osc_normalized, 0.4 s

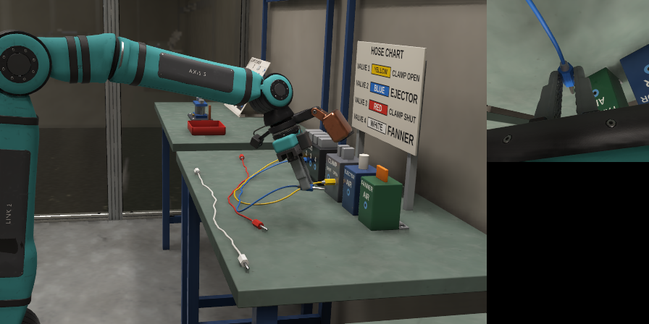R 665 281 96, 42 -9 -90, 20 98 -1, 16. Camera 681 -1098 463, -12 97 -23, 99 12 3

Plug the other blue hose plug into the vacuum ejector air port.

[0.121, 0.362, -0.123, -0.003, -0.009, 0.433, 1.00]
